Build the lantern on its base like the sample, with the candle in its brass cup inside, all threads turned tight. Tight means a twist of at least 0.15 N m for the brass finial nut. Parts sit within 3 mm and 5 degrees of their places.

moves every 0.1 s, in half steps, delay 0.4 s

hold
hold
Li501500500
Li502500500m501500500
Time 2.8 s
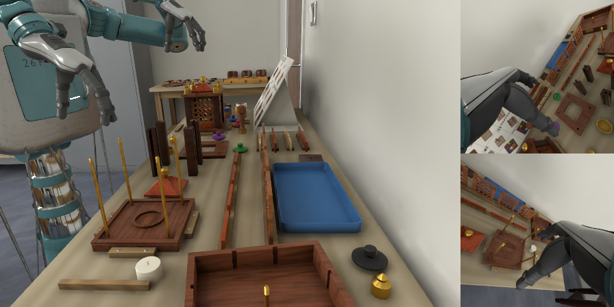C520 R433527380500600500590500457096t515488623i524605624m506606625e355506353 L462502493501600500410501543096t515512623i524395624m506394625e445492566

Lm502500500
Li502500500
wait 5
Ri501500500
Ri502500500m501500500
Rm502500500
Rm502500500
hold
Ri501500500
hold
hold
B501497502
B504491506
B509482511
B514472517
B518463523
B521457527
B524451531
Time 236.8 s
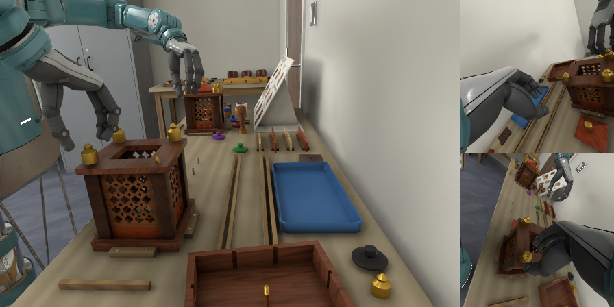C520 R440531366500600500556500583045t515516624i524577625m506576625e424487272 L470525430500593464431526568029t515475625i524431625m506431625e405473514

R605532467499530499500
R605534467499530499500
R606536466499530499500
R605538467501530499500
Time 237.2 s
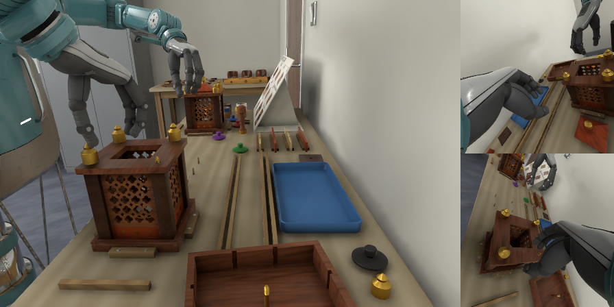C520 R455531361500600500568500574047t515515625i524578625m506577625e424486271 L470525430500593464431526568029t515475625i524431625m506431625e405473514

R605538467501530499500e519512529
R604538469500530497500e525510534
R604538469499530499500
R604540469499530499500
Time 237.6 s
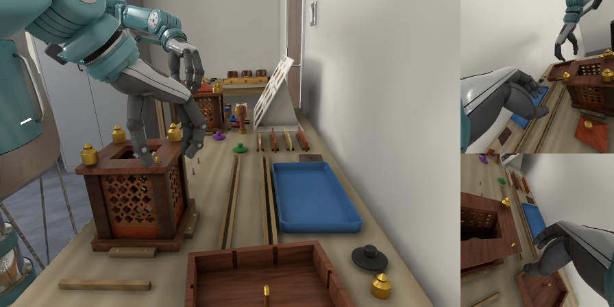C520 R477538354499600499582501557047t515515625i524578625m506577625e426489274 L470525430500593464431526568029t515475625i524431625m506431625e405473514

R605538467500530497500
R604536469500530497500
R602536470500530497500
R596536473499528499500
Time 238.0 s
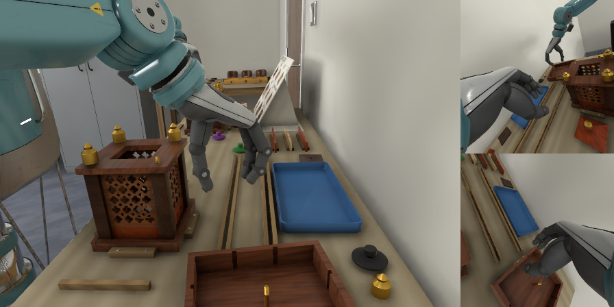C520 R499546347499600500592501539047t515515625i524578625m506577625e430492281 L470525430500593464431526568029t515475625i524431625m506431625e405474514

R577528478499522499500
R553518485500514497500
R528510492500508497500
R513506499
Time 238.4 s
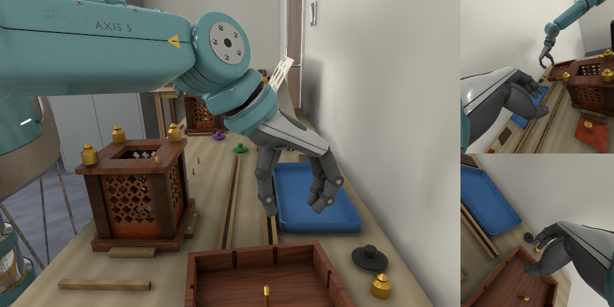C520 R520553340499600500598501518047t515515625i524578625m506577625e437495295 L470525430500593464431526568029t515475625i524431625m506431625e405474514

R504502501
hold
hold
R500500500
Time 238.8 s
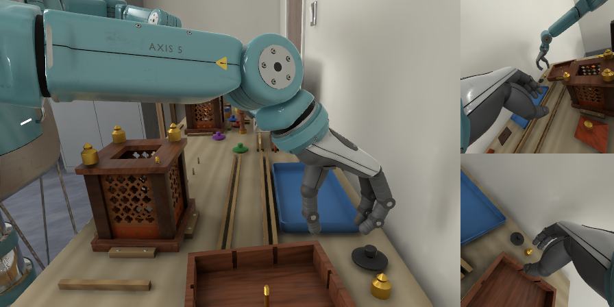C520 R532558336500600500600500506047t515515625i524578625m506577625e441496309 L470525430500593464431526568029t515475625i524431625m506431625e405474514

R500498500
Re503498494 L500498500e499504501
Re506504486 Le497512503
Re506512480 Le496520504
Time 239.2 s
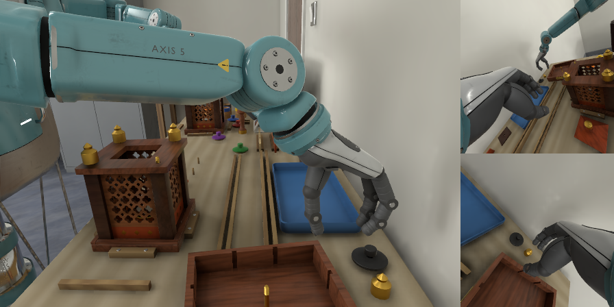C520 R533558336500600500600500506047t515515625i524578625m506577625e441496310 L470525430500593464431526568029t515475625i524431625m506431625e405474514

Re507516476 Le496524504
Re507518473 Le496528504
R500498500e507522473 Le496534504
Re509522475 L500496500e497536503
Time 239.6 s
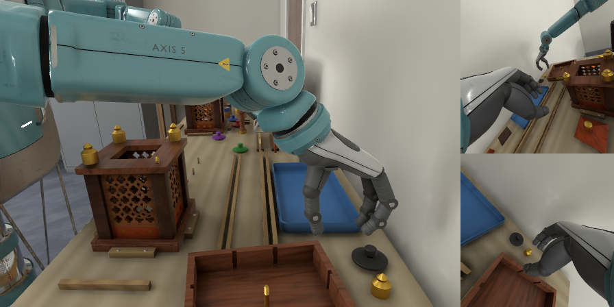C520 R533558336500600500600500506047t515515625i524578625m506577625e442496309 L470525430500593464431526568029t515475625i524431625m506431625e405475514

Re510522476 Le499536504
Re510524476 Le500538503
R500498500e509526477 L500500500e500540503
Re509526480 Le501538501
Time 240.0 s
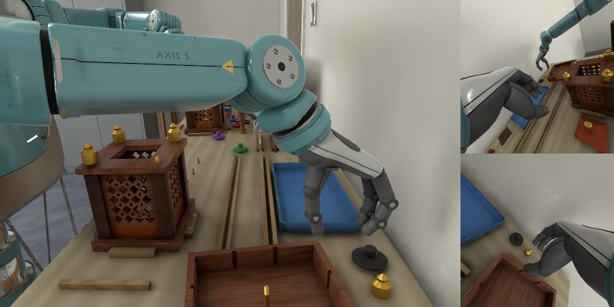C520 R533558336500600500600500506047t515515625i524578625m506577625e443500304 L470525430500593464431526568029t515475625i524431625m506431625e404481515

Re510524482 Le504536501
Re512524483 Le504536501
R500502500e509522486 Le506534500
Re509518489 L500500500e506528500
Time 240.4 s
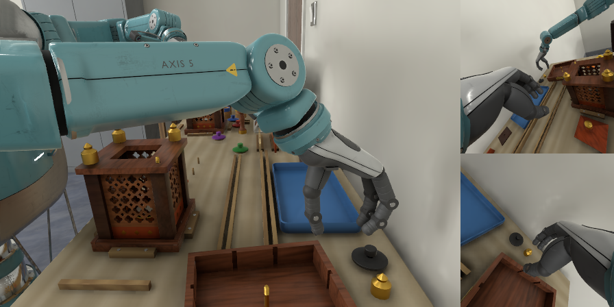C520 R533558336500600500600500506047t515515625i524578625m506577625e445505299 L471524430500593464431526567029t515475625i524431625m506431625e404489516

Re507514493 L500502500e504522501
Re506510494 Le503516500
R500502500
hold
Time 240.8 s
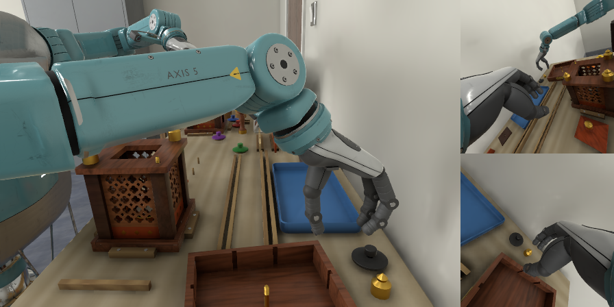C520 R533558336500600500600500506047t515515625i524578625m506577625e447510295 L471524430500593464431526568029t515475625i524431625m506431625e405496516

hold
R500502500
hold
L500502500
